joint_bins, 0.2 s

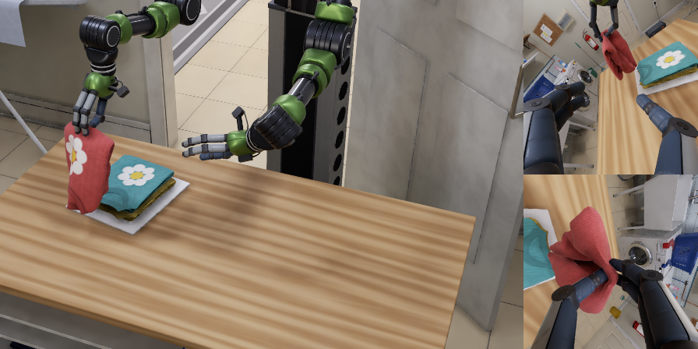R joints -4 27 79 0 -104 2, 721 -177 287, 67 3 -74, 74 3 67, 0, tips 0 -9 144, 12 6 147, -12 5 148. L joints 9 29 59 43 -108 -45, 659 113 286, 34 -88 -33, -74 -3 -67, 73, tips 0 46 146, 12 -44 146, -12 -44 147. Torso joints 840. Base. Camera 1868 1003 1293, -70 -41 -58, -52 86 1

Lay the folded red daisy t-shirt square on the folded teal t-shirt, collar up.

123 128 129 128 128 133 0 128 128 128 128 128 128 128 128 128 128 128 129 128 128 128 148 128 128 128 128 128 128 128 128 128 128 129 117 128
